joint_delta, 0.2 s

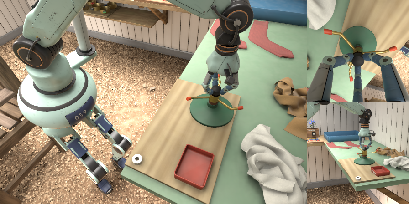R joints -26 34 73 -5 64 -156, 518 258 944, 0 0 -100, -100 -7 0, 26, tips 0 -21 146, 18 11 146, -18 10 146. Torso joints 219. Base. Camera 656 -232 1417, -44 51 -74, 80 60 -6

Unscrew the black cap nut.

R501499500500501384504t500497500i503501500m498501500 B500500500
